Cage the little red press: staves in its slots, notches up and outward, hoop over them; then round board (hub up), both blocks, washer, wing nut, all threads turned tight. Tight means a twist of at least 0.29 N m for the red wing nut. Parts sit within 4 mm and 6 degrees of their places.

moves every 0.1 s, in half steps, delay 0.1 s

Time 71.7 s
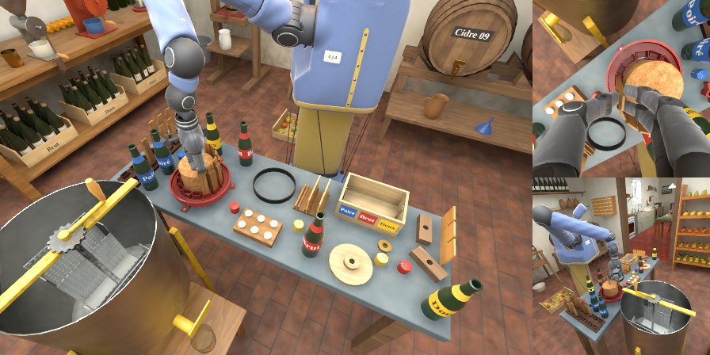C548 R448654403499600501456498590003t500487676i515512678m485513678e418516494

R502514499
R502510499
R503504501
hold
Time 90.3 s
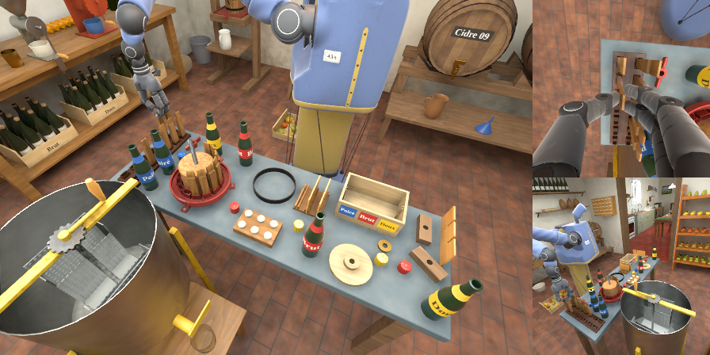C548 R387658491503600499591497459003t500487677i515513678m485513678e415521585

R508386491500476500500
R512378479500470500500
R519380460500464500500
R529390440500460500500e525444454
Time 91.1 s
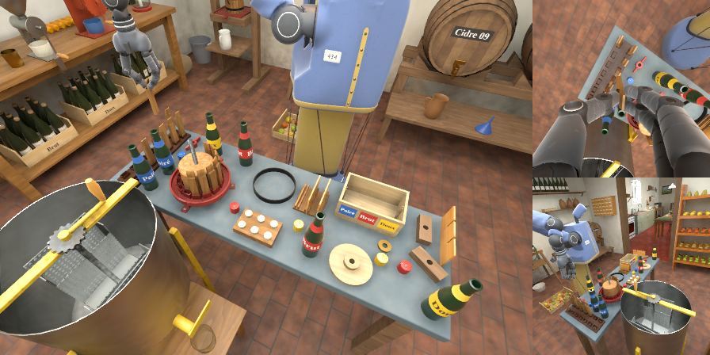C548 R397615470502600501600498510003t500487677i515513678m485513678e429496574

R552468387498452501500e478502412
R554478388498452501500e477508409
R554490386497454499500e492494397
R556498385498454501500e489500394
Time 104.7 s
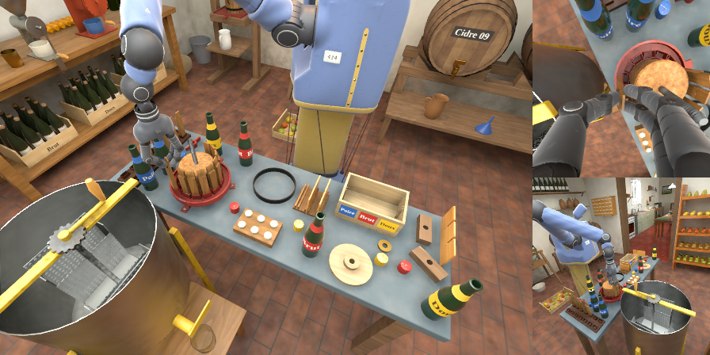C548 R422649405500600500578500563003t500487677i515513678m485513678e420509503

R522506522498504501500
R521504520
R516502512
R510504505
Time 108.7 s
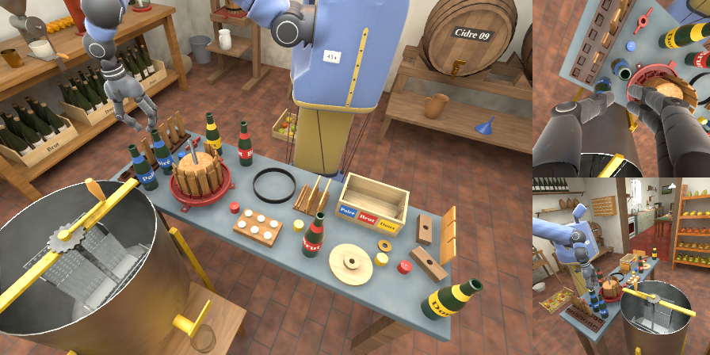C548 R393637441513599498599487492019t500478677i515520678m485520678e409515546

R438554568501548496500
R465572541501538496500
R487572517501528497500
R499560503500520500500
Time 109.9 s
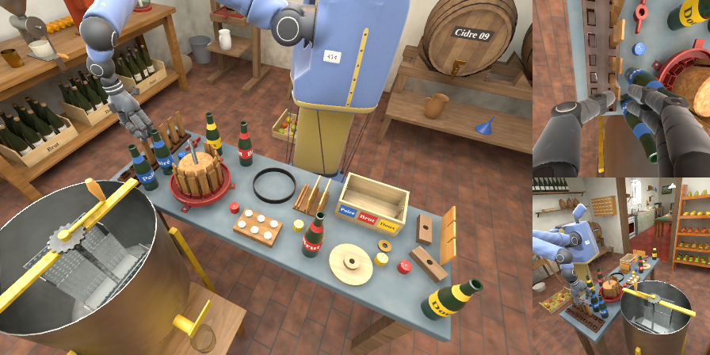C548 R383659450516598492589483458019t500478677i515520678m485520678e401533557

R501528502
R503522501
R503514501
hold
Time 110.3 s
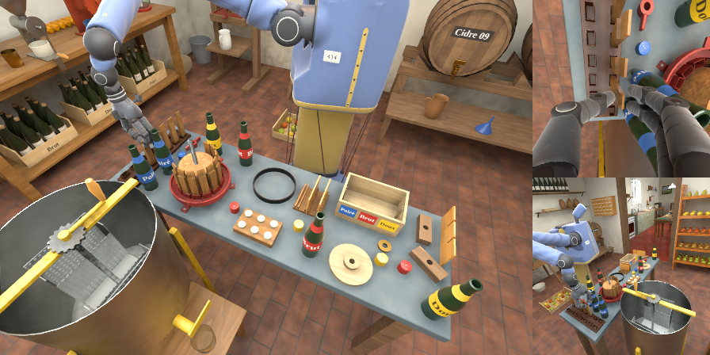C548 R383666450516598492589483458019t500478677i515520678m485520678e399538556

hold
hold
hold
Rt500505500i500496500m500496500
Ri500495500
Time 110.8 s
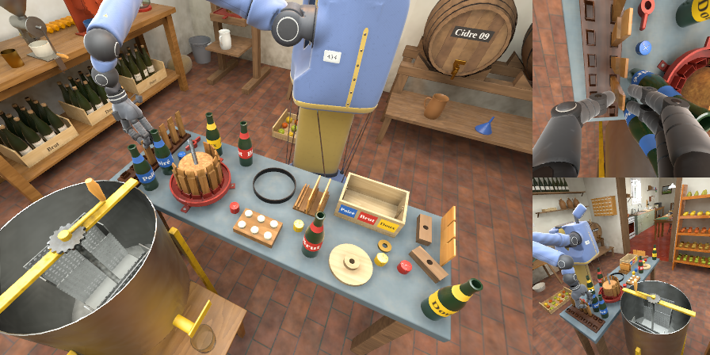C548 R383666450515598492589483458019t500478677i515520678m485520678e399538556

Rt500506500m500495500
Rt500506500i500495500m500495500
Rt500505500i500495500m500495500
Rt500506500i500495500m500495500
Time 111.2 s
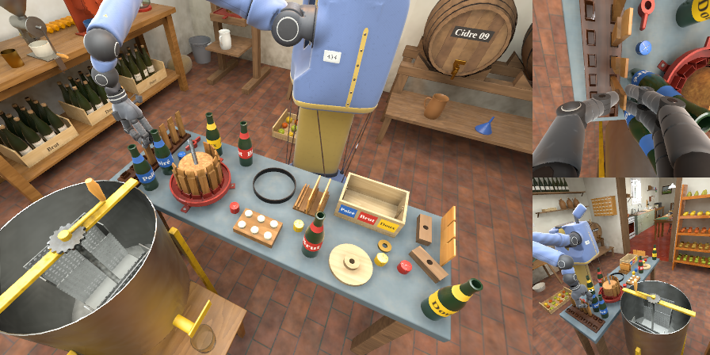C548 R383666450515598492589483458006t500485677i515514678m485514678e399538556

R503498501t500502499i500499499m500499499
Rt500505497i500497498m500497498
Rt500507496i500495497m500495497
Rt500508496i500493497m500494497
R503492501i500494498m500494498
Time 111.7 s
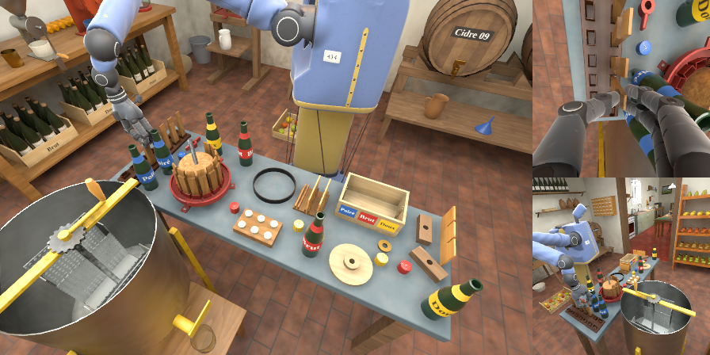C548 R383666450515599492589483458004t500487676i515513678m485514678e399538556

R503470501t500507497
R503442501
R505412503500496500500
R506392500501490502500e529436493
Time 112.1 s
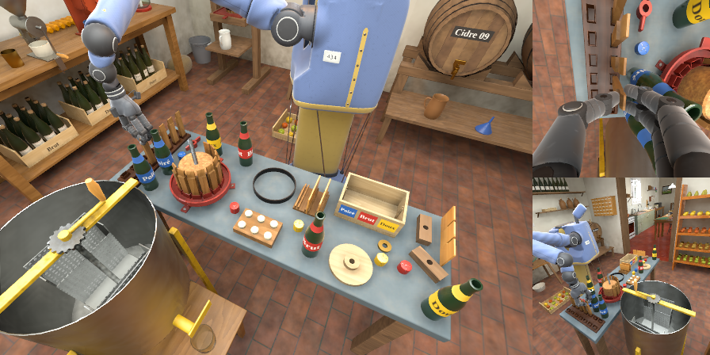C548 R383661450515599492589483458004t500487676i515513678m485513678e400535557

R507378496503484503500e536420482
R512370492504480505500e542416474
R519368481502476506500e548412466
R530372469502474506500
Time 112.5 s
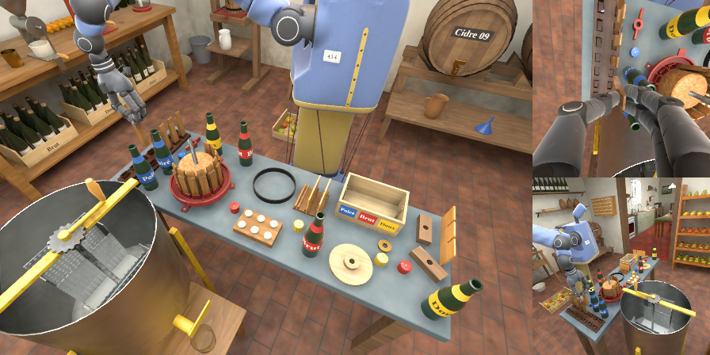C548 R384635449513599495594486468004t500487676i515513678m485513678e409518556

R547388449504474505500
R562410432502472506500
R576456415502472506500
R580502409500472506500
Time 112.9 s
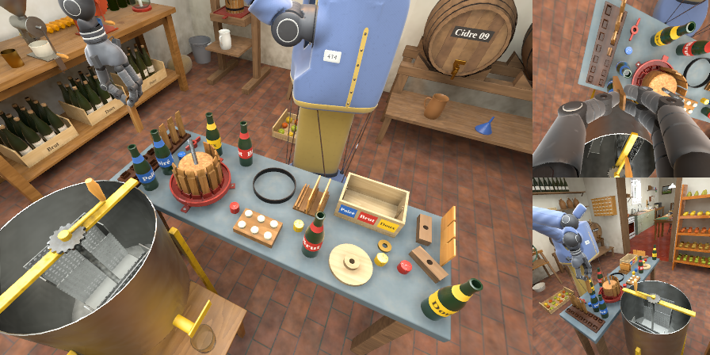C548 R393611438509600499599491487004t500487676i515513678m485513677e421499545

R576550415500472506500
R565582429498474507500
R549600449497476505500
R535604466497480503500
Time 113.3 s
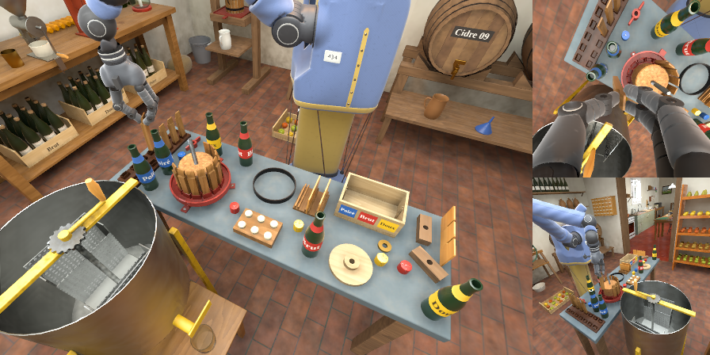C548 R409620420503600502600497508004t500487676i515513678m485513677e424497525

R523598480497484503500
R512586492497488503500
R506566498496492501500
R503550501496496501500
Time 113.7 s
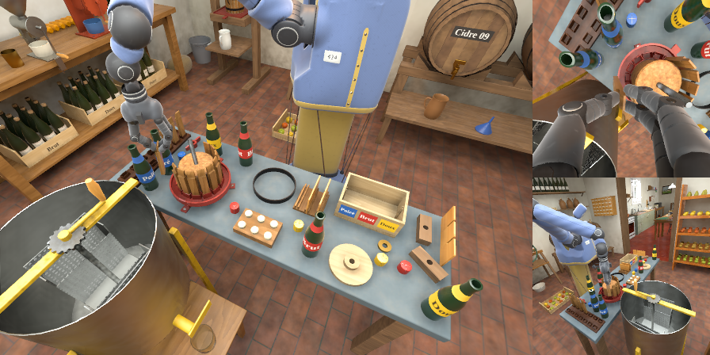C548 R414642414500600502598499521004t500487676i515513678m485513677e420505513

R503526503
hold
hold
hold
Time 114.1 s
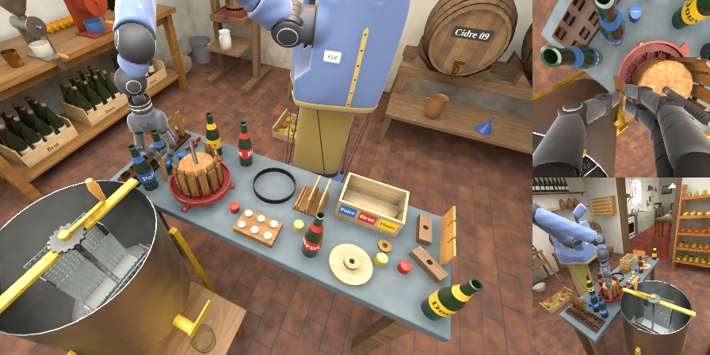C548 R415649414500600500597500523004t500487676i515513678m485513677e418508512

R506500504501502489500
R513504506502504480500
R522504510
R530500509501500496500
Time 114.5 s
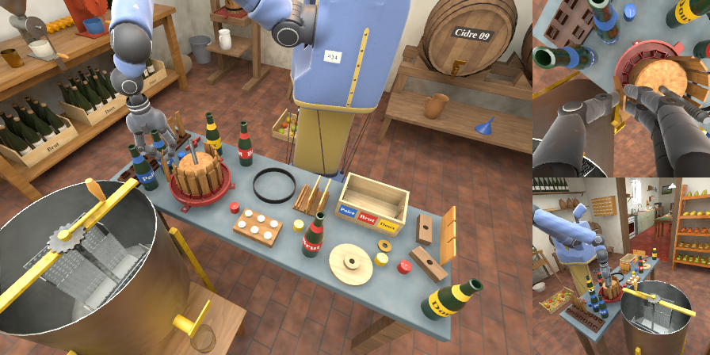C548 R416650414507600501597493521004t500487676i515513678m485513677e415511513

R532498507
R523502505
R510502505
hold
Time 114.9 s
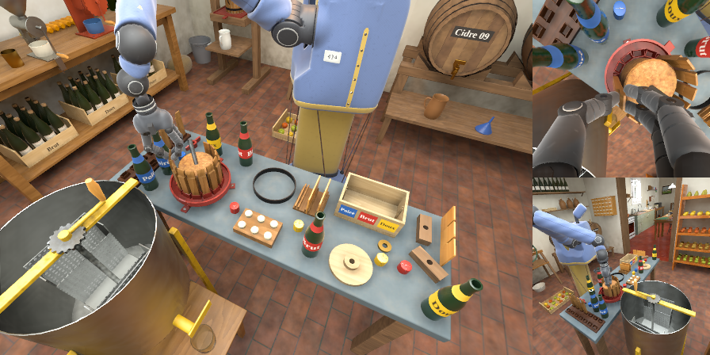C548 R421650416509600501597491521004t500487676i515513678m485513677e415511514

hold
R503496501
hold
R506496500
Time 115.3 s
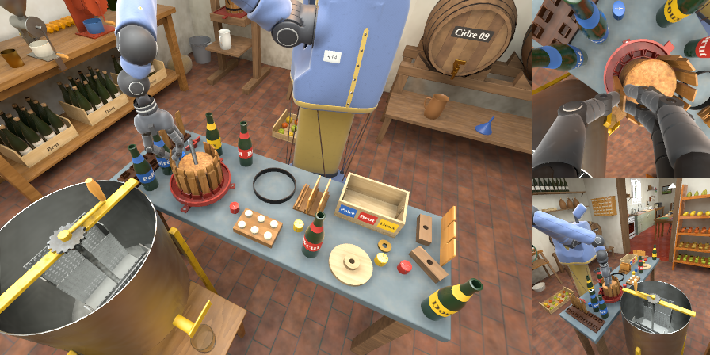C548 R421651416509600501597491521004t500487676i515513678m485513677e415512514

R507498502
R507500502
R504504501
R503506501
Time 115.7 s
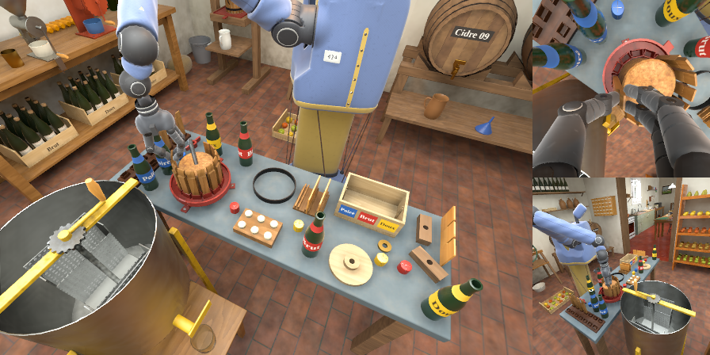C548 R422651416509600501597491521004t500487676i515513678m485513677e415512514

R501506502
R503504501
R503502501
R503500503
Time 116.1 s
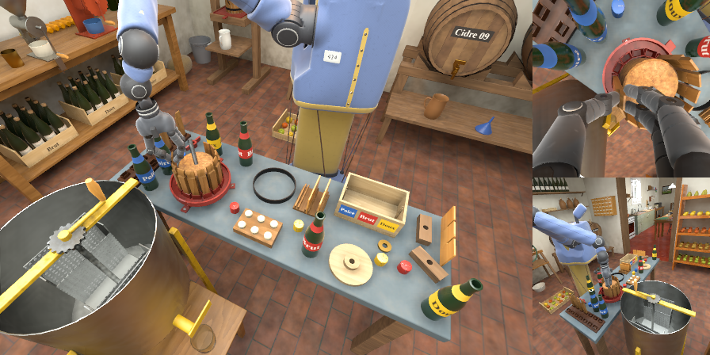C548 R422653416509600501597491521004t500487676i515513678m485513677e414513513

hold
hold
hold
R502502499
R500510500500498500500
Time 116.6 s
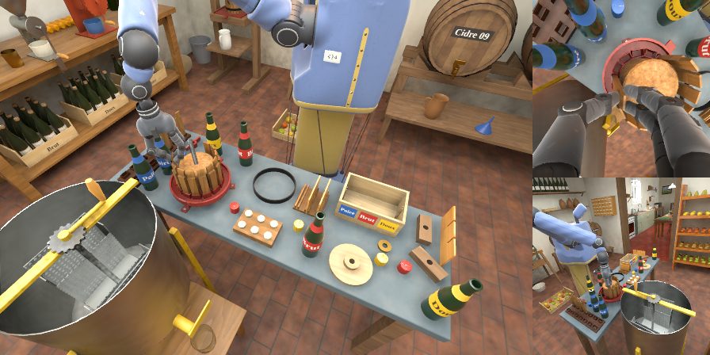C548 R422654416509600501597491521004t500487676i515513678m485513677e414513513

R501514502
R501514502
R501510502499500498500
R501506502
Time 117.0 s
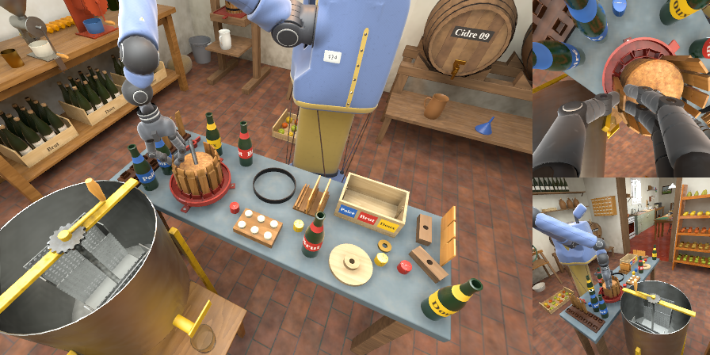C548 R422657416509600502597490522004t500487676i515513678m485513677e413514512

R503502501
hold
hold
hold
Rt500503499i500497499m500497499
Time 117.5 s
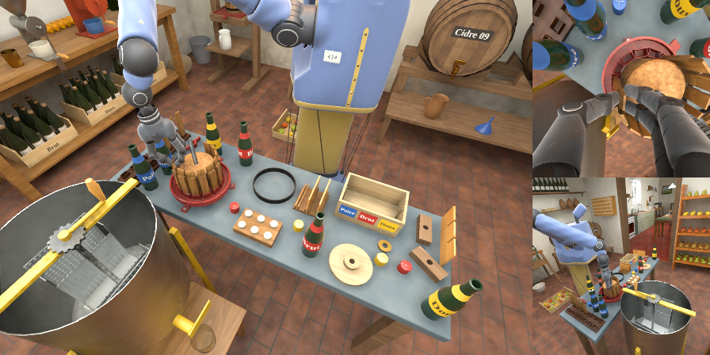C548 R422658416510599502597490522004t500487676i515513678m485513678e413515511

Rt500500501i500499500m500499500
Rt500499500i500502500m500502500
Rt500498500i500503500m500503500
R503498501t500496499i500504500m500504500
Rt500494500i500505500m500505500
hold
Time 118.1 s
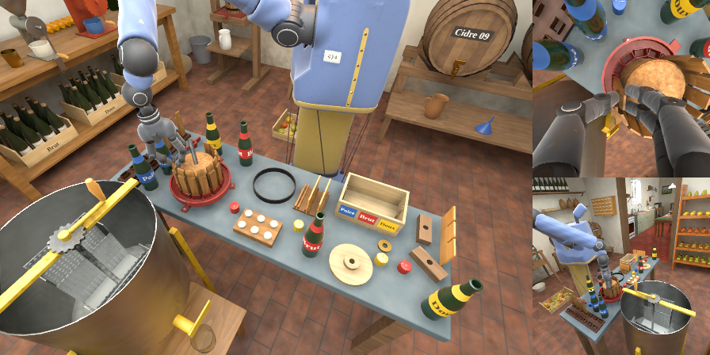C548 R422659416510599502597490522009t500484677i515516678m485516678e413515511

Rt500496500
hold
hold
R503484501
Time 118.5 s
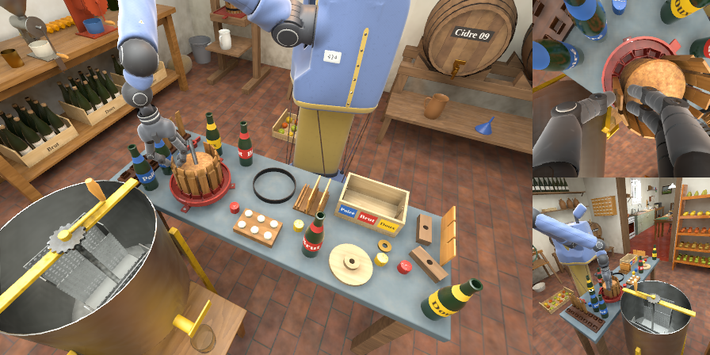C548 R422659416510599502597490522019t500479676i515520678m485520678e413515511

R503460501
R500434506500502500500
R495416512501508502500e518464530
R481418533501514502500e512470551
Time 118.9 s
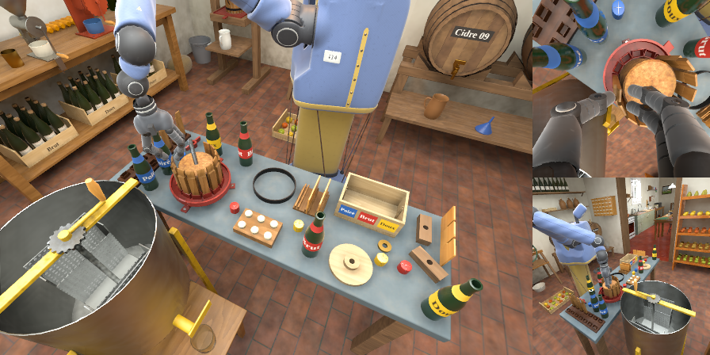C548 R421647417510600501598490520019t500478676i515520678m485520678e415510517

R461434563501520502500
R445456585501526502500
R440472593501530504500e507482582
R436484596501532504500e528460569
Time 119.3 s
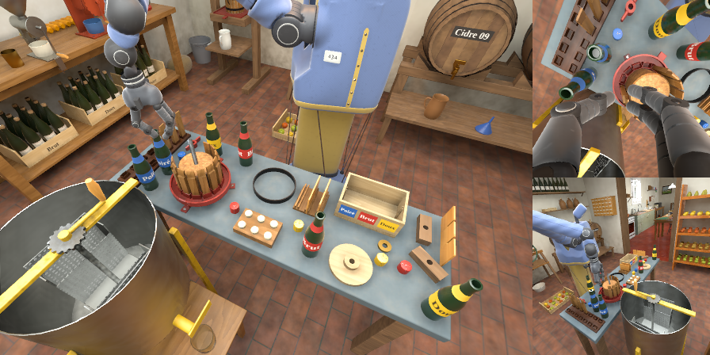C548 R412637430509600499599491504019t500478676i515520678m485520678e414508532

R436492601504534505500e518478574
R433504606504536505500e499510582
R434526601501536504500e488528573
R442548588503532503500
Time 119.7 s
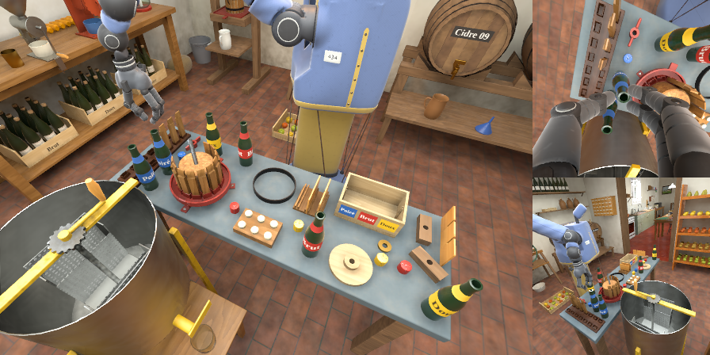C548 R396637452506600498597494478019t500478676i515520678m485520678e417504551

R465566555504526505500
R486574523504520505500
R499564504503514503500
R503550501501510502500
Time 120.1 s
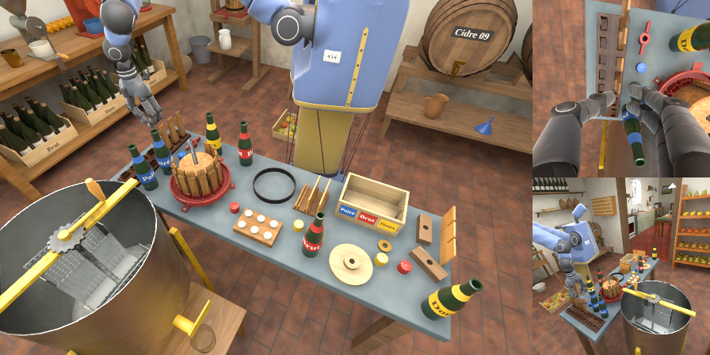C548 R389652462504600499592496461019t500478676i515520678m485520678e413512559

R503526503
R503506503
hold
hold
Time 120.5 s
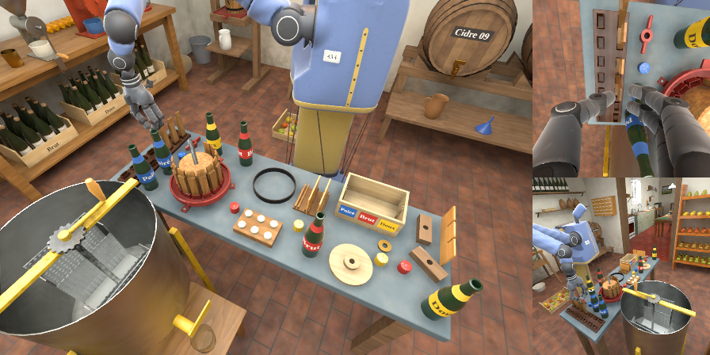C548 R389657462503600498591496458019t500478676i515520678m485520678e410517559

hold
hold
R500512500
R498526501
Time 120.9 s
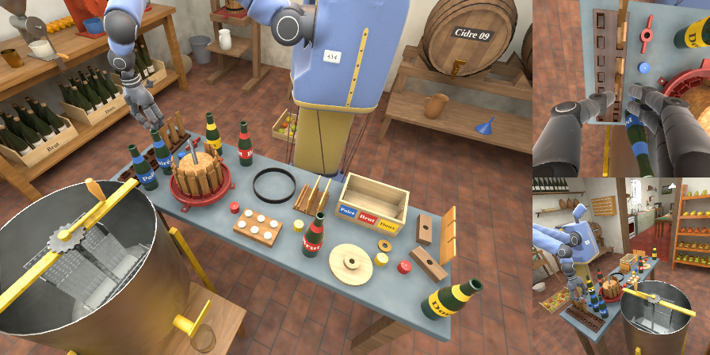C548 R389657462503600498591496458019t500478676i515520678m485520678e410517559

R498534501
R500530500
R503522501
R503512503
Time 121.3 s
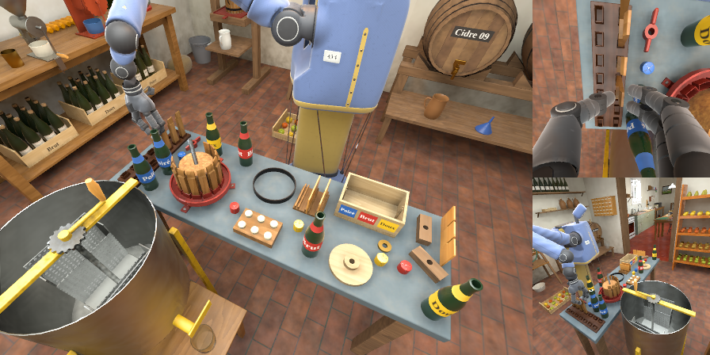C548 R388665462503600499591496458019t500478676i515520678m485520678e407521557

R503504503
Re498502492
hold
hold
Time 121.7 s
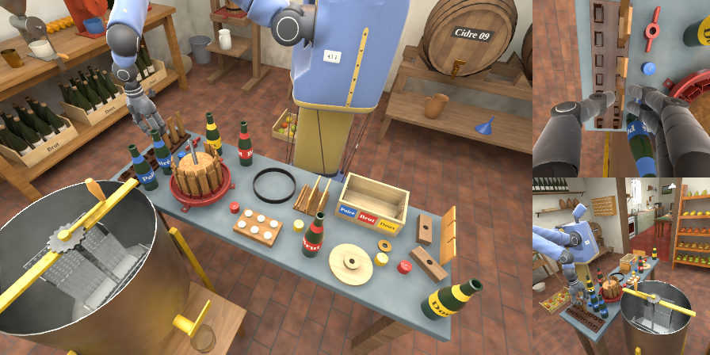C548 R388666462503600499591497458019t500478676i515520678m485520678e406522556

Rt500504500i500496500m500496500
Rt500505500i500495500
Ri500495500m500496500
Rt500505500i500495500m500496500
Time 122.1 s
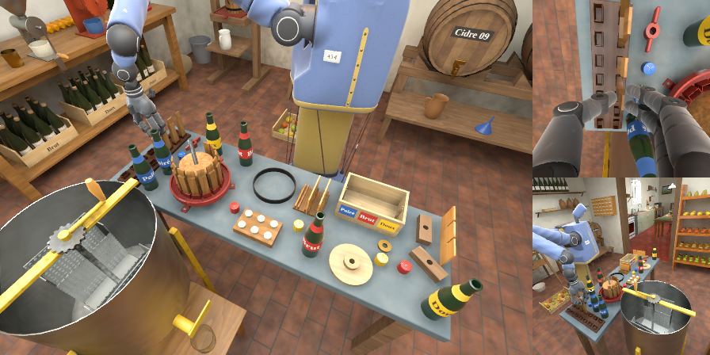C548 R388666462503600499591496458012t500482676i515516678m485517678e406522556

Rt500505500i500495500m500496500
Ri500495500m500496500
Rt500499500i500499500m500495500
Rt500502499i500498499m500499500
Rt500505498i500496498m500498499
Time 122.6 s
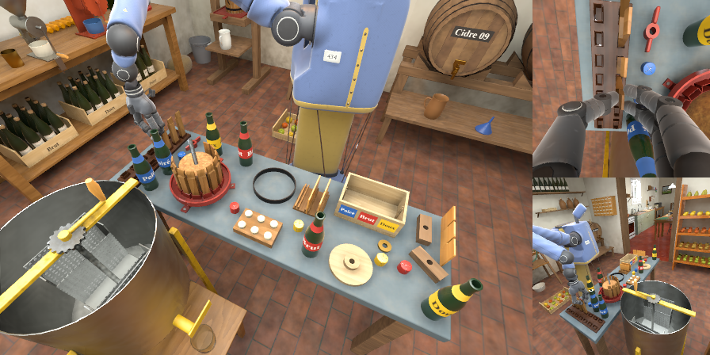C548 R388666462503600499591496458006t500484677i515512679m485513678e406522556

Rt500509497i500494498m500497498
R503494501t500509497i500494498m500496498
R503472501m500495498
R503446501i500493497
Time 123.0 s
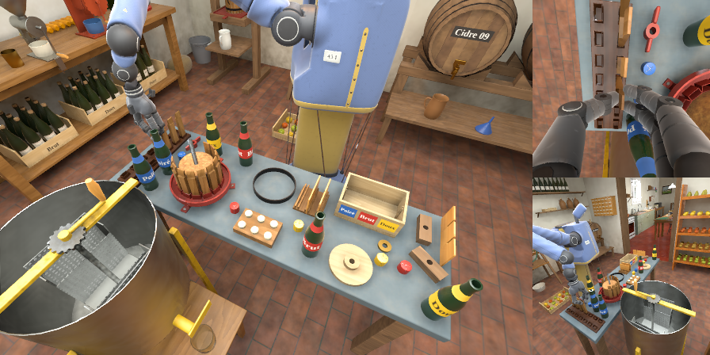C548 R388666462503600499591496458004t500487676i515512678m485513678e407521557

R505422503501500502500
R505404503501498502500
R504388499500494500500
R506378494502494499500e544438500
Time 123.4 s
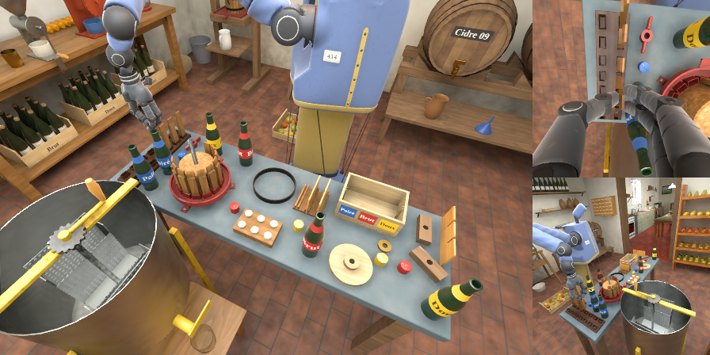C548 R389648462502600498591497459003t500487677i515512678m485513678e414510561

R512376486503492501500e548434491
R522380476503492501500e545440483
R533386460500492500500e541444472
R545400444500490500500e537452459
